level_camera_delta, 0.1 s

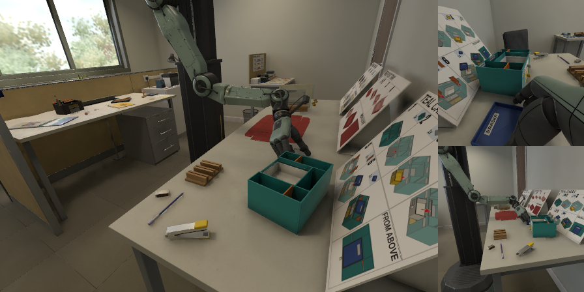R 261 350 620, 43 79 -43, -70 0 -71, 79, tips 20 -11 148, 20 122 150, 8 52 90, -13 48 80. Base. Camera 1154, -3 41 91, 100 7 0

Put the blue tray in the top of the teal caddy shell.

R500502501500500500501t500500500i500501500m500500500r500500500
